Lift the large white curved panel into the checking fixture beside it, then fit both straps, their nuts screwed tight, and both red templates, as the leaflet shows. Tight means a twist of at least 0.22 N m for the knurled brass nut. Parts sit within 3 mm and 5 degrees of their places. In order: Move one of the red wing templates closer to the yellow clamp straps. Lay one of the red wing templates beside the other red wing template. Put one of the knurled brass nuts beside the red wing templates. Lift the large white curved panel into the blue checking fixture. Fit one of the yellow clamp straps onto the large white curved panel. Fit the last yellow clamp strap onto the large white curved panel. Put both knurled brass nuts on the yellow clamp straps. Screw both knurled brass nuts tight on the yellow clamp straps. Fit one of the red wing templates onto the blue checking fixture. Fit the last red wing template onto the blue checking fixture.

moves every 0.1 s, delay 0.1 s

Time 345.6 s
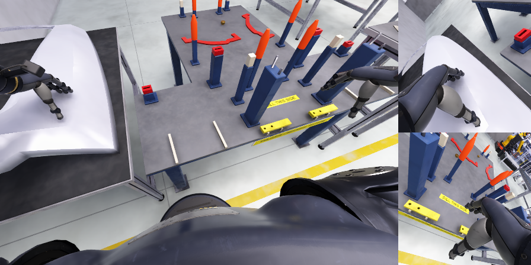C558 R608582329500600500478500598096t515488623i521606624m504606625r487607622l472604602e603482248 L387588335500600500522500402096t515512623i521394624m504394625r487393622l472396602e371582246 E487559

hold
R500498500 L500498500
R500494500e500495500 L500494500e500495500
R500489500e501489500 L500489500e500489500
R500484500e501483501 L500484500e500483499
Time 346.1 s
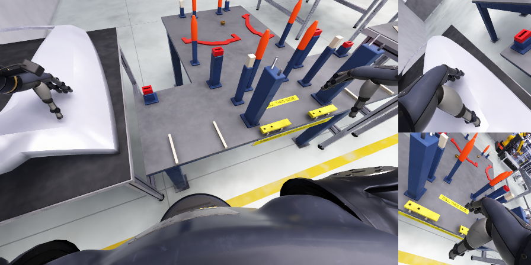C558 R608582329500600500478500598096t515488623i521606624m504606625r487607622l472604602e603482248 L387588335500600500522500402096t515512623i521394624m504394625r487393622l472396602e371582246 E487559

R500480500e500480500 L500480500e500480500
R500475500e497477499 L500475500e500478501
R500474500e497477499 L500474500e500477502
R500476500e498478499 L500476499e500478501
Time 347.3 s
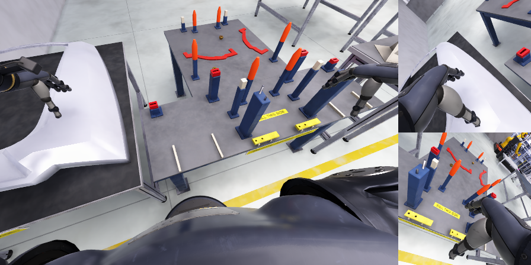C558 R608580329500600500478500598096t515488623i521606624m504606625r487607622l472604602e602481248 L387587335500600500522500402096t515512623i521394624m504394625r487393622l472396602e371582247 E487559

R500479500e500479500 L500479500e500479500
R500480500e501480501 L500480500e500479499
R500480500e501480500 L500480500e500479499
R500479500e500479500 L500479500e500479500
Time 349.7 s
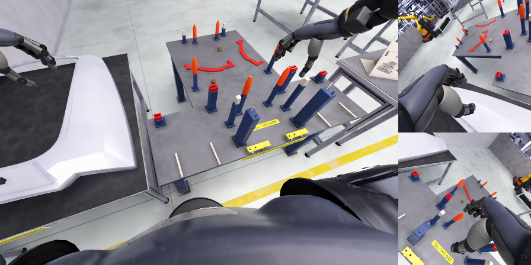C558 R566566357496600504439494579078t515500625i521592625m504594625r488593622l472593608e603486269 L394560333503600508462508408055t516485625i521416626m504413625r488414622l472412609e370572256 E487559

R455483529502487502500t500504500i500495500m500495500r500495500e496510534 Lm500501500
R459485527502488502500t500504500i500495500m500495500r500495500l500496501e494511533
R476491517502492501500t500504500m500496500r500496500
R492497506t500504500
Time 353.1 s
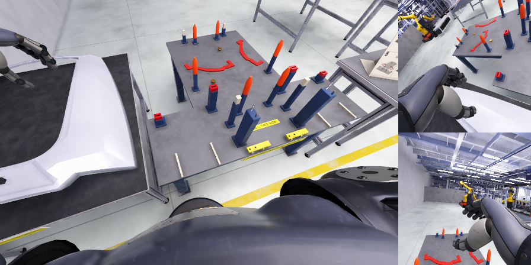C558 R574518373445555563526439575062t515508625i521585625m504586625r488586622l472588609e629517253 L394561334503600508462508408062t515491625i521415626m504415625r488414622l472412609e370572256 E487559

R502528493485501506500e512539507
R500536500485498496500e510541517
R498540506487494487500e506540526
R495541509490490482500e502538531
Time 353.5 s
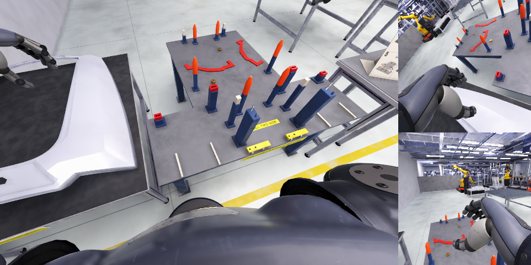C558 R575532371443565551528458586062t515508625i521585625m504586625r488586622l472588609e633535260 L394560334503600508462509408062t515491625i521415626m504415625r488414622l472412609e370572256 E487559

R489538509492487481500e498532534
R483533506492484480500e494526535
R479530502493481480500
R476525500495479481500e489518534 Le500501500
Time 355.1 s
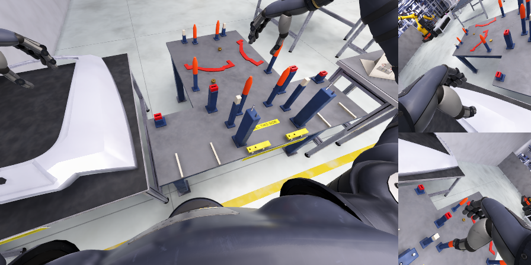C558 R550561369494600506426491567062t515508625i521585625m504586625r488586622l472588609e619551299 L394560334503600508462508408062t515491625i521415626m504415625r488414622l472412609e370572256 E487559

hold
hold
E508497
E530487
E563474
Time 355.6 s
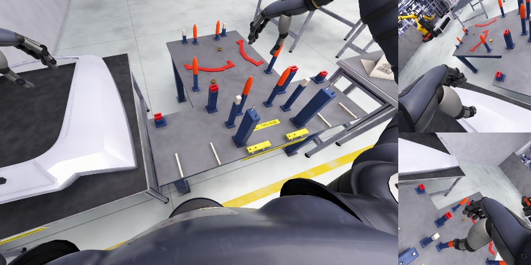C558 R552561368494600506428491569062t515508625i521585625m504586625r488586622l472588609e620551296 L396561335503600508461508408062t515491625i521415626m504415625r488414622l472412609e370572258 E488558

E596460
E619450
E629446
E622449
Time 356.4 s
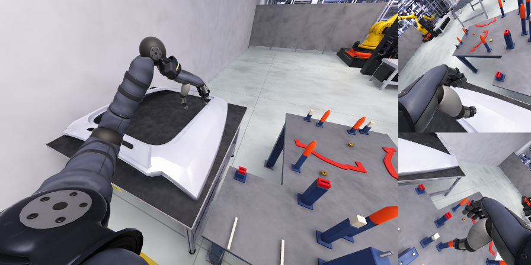C538 R634568280500600509501491600062t515508625i521585625m504586625r488586622l472588609e628558182 L504567373508600503406508467062t515491625i521415626m504415625r488414622l472412609e430579339 E535539

hold
hold
hold
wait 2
E492499
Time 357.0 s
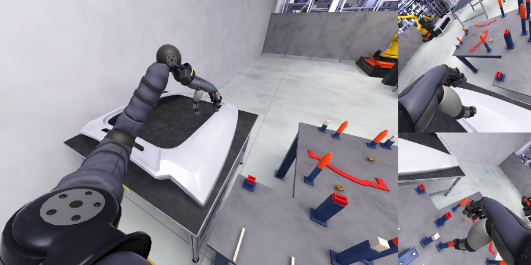C538 R635568276501600509504491600062t515508625i521585625m504586625r488586622l472588609e627558178 L508568373508600503405508469062t515491625i521415626m504415625r488414622l472412609e433579341 E536538

E473498
E446496
E417494
E389492
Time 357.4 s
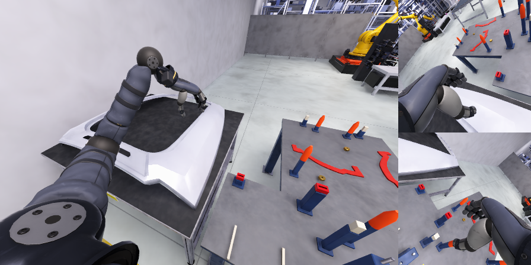C537 R624568301499600509485491599062t515508625i521585625m504586625r488586622l472588609e634559203 L480568372507600504413508452062t515491625i521415626m504415625r488414622l472412609e413580327 E526537

E366490
E348488
E337487
E334487
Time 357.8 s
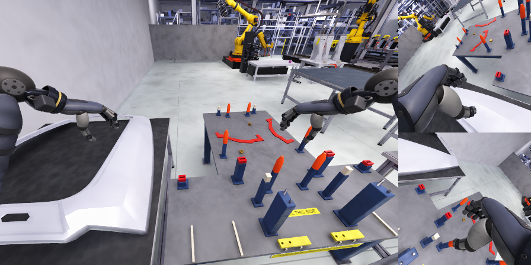C534 R557569360494600506430491571062t515508625i521585625m504586625r488586622l472588609e622560286 L399569334504600508457508410062t515491625i521415626m504415625r488414622l472412609e371581258 E490534

E337487
E348488
E365490
E388491
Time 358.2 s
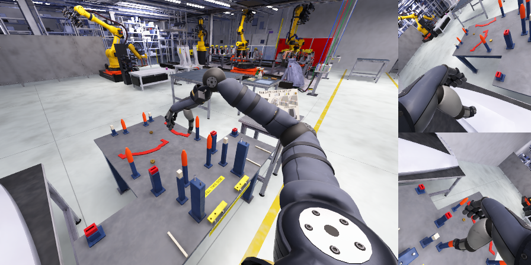C531 R461571367492600501401491512062t515508625i521585625m504586625r488586622l472588609e557561351 L354570247498600508524508403062t515491625i521415626m504415625r488414622l472412609e380582170 E451531

E416494
E447496
hold
hold
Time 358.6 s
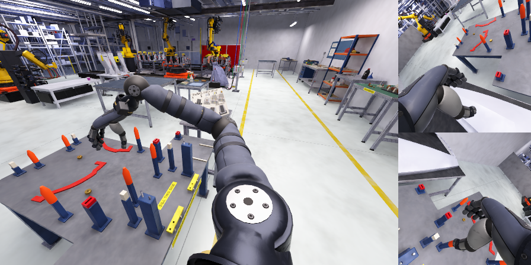C530 R421571350492600499402491482062t515508625i521585625m504586625r488586622l472588609e519562362 L355571204496600507551508414062t515491625i521415626m504415625r488414622l472412609e402582138 E434530

hold
hold
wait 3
E510503
E533510
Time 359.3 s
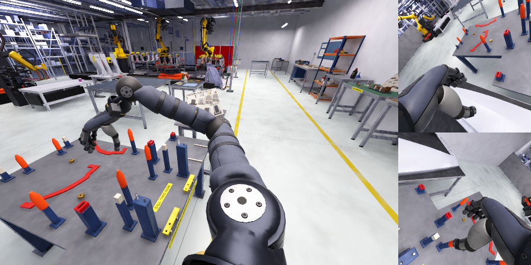C530 R421571349492600499402491482062t515508625i521585625m504586625r488586622l472588609e518562362 L355571204496600507551508414062t515491625i521415626m504415625r488414622l472412609e402582138 E434530

E565519
E598529
E624537
E640542
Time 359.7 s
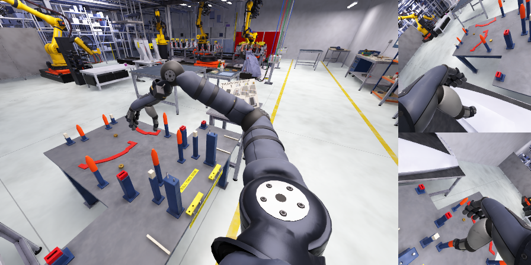C536 R469569370492600502402491517062t515508625i521585625m504586625r488586622l472588609e565559348 L356568257498600508518508402062t515491625i521415626m504415625r488414622l472412609e377580178 E454536

E645544
E638541
E620536
E591527
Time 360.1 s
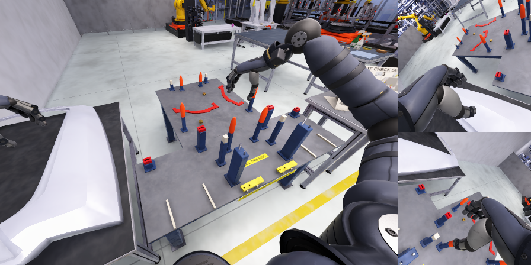C546 R555565363494600506429491570062t515508625i521585625m504586625r488586622l472588609e621555291 L398564334503600508459508409062t515491625i521415626m504415625r488414622l472412609e371576258 E489547

E556517
hold
hold
hold
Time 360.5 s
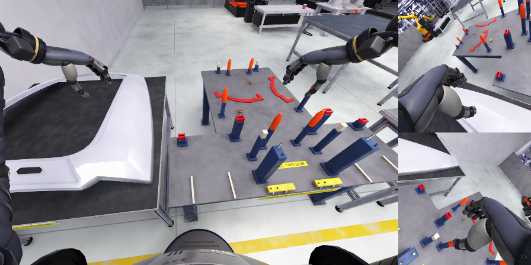C550 R580563351495600507444491582062t515508625i521585625m504586625r488586622l472588609e631554267 L419563352505600507442508419062t515491625i521415626m504415625r488414622l472412609e379575282 E500550

hold
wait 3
B500500497
B500500490
B500500481
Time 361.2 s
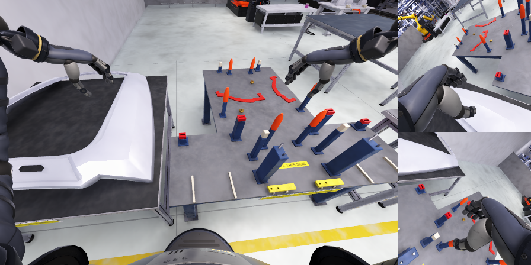C550 R580563351495600507444492582062t515508625i521585625m504586625r488586622l472588609e631554267 L420563353505600507442509419062t515491625i521415626m504415625r488414622l472412609e379575283 E500550

B499500474
R502500499 L502500500 B499500467
R502500499 L502500500 B499500460
L501500500500501500500 B499500453
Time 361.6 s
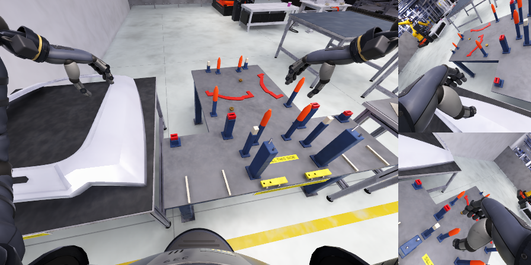C550 R580563350495600507444491582062t515508625i521585625m504586625r488586622l472588609e631554266 L420563353505600507442509419062t515491625i521415626m504415625r488414622l472412609e379575283 E500550

R501500500 L501500500 B499500446
B499500441
R501500499 B499500436
L501499500 B499500431
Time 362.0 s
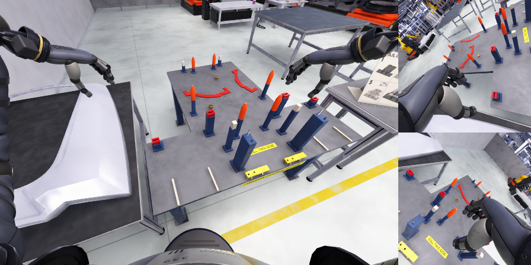C550 R580563350495600507444492582062t515508625i521585625m504586625r488586622l472588609e631554266 L420564353505600507442508419062t515491625i521415626m504415625r488414622l472412609e379575283 E500550

B498500427
B498500424
B498500421
R501500499 B499500418
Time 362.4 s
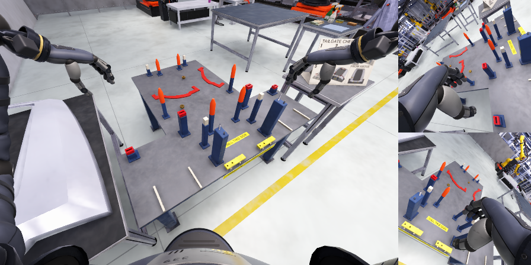C550 R580563350495600507444491582062t515508625i521585625m504586625r488586622l472588609e631554266 L420563353505600507442508419062t515491625i521415626m504415625r488414622l472412609e379575283 E500550

B499500417
L501500500 B498500417
B498500417
B498500417
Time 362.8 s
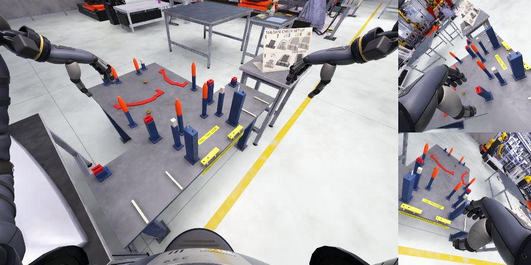C550 R581564350495600507444491582062t515508625i521585625m504586625r488586622l472588609e631554266 L421563353505600507442508419062t515491625i521415626m504415625r488414622l472412609e379575283 E500550

B498500419
B498500422
B499500425
R499499500 B499500428
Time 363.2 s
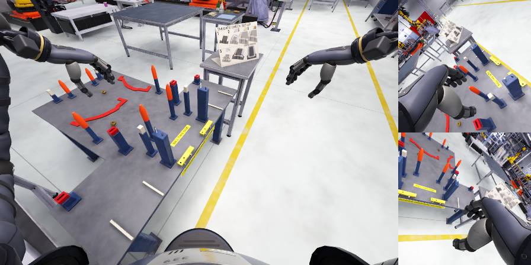C550 R581564350495600507444491582062t515508625i521585625m504586625r488586622l472588609e631554266 L421563353505600507442508419062t515491625i521415626m504415625r488414622l472412609e379575283 E500550

B499500433
L499500499 B498500438
B498500444
B499500449
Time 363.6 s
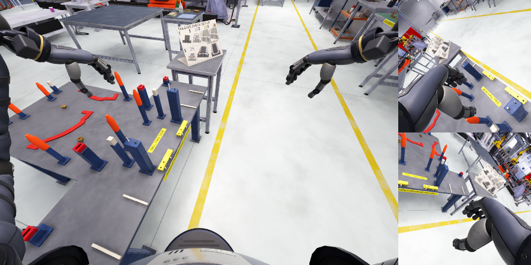C550 R580563350495600507444491582062t515508625i521585625m504586625r488586622l472588609e631554266 L420563353505600507442508419062t515491625i521415626m504415625r488414622l472412609e379575283 E500550

R499500500 B499500456
L499500500 B499500463
B500500470
R498499500 L498500499 B500500478
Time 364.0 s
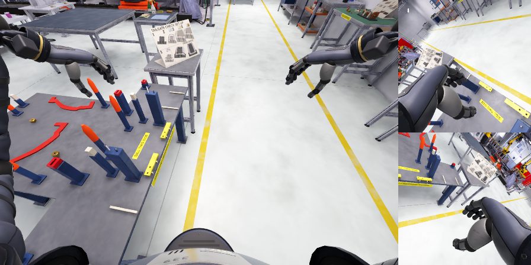C550 R580564350495600507444491582062t515508625i521585625m504586625r488586622l472588609e631554266 L420563353505600507442508419062t515491625i521415626m504415625r488414622l472412609e379575283 E500550

B499500486
B500500493
B502500497
L499500500 B505500499
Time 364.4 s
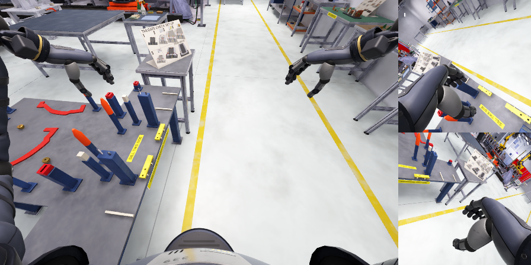C550 R580563351495600507444491582062t515508625i521585625m504586625r488586622l472588609e631554267 L420563353505600507442509419062t515491625i521415626m504415625r488414622l472412609e379575283 E500550

B509500498
B513500496
R500501502 B518500495
B522500494
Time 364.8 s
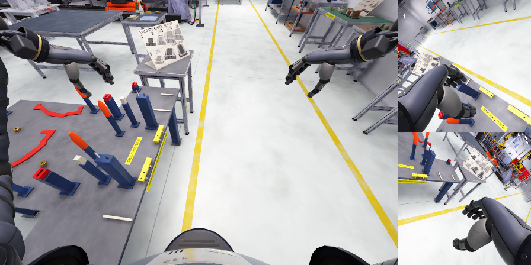C550 R580563351495600507444491582062t515508625i521585625m504586625r488586622l472588609e631554267 L420563353505600507442509419062t515491625i521415626m504415625r488414622l472412609e379575283 E500550

B526500492
B530500491
B535500490
B539500488
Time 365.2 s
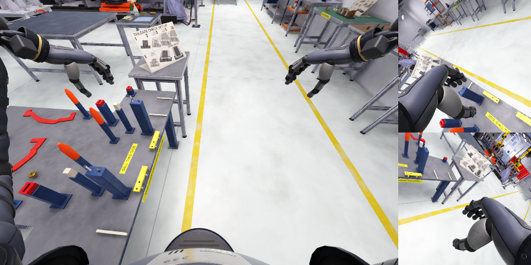C550 R580563351495600507444491582062t515508625i521585625m504586625r488586622l472588609e631554267 L420563353505600507442509419062t515491625i521415626m504415625r488414622l472412609e379575283 E500550

B542499486
B545499485
B549499486
B553499486
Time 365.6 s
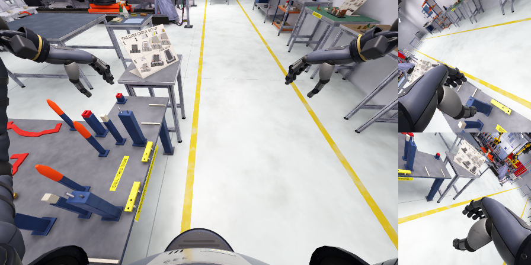C550 R580563351495600507444491582062t515508625i521585625m504586625r488586622l472588609e631554267 L420563353505600507442509419062t515491625i521415626m504415625r488414622l472412609e379575283 E500550

B556499484
B558499483
B561499482
B563499481
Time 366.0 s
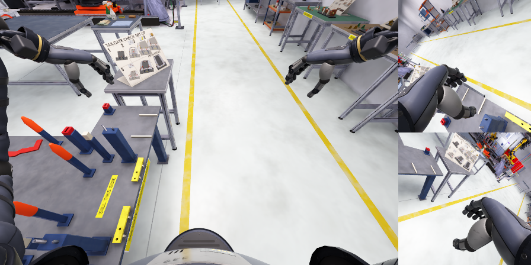C550 R580563351495600507444491582062t515508625i521585625m504586625r488586622l472588609e631554267 L420563353505600507442509419062t515491625i521415626m504415625r488414622l472412609e379575283 E500550

B566499480
R501500500 L501500501 B568499479
B570499478
B571498478
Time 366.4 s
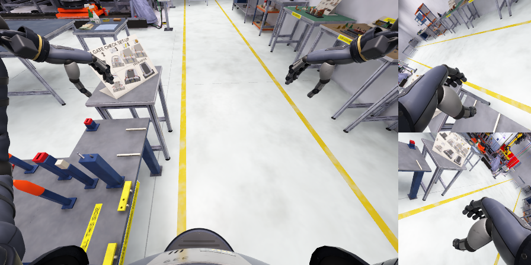C550 R580563351495600507444491582062t515508625i521585625m504586625r488586622l472588609e631554267 L420563353505600507442509419062t515491625i521415626m504415625r488414622l472412609e379575283 E500550

B572498478
B573498479
B574498479
B575498478
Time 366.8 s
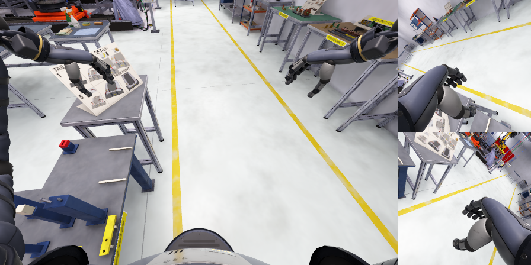C550 R580563351495600507444491582062t515508625i521585625m504586625r488586622l472588609e631554267 L420563353505600507442509419062t515491625i521415626m504415625r488414622l472412609e379575283 E500550

B575498478
B575498478
B575499478
B574499479
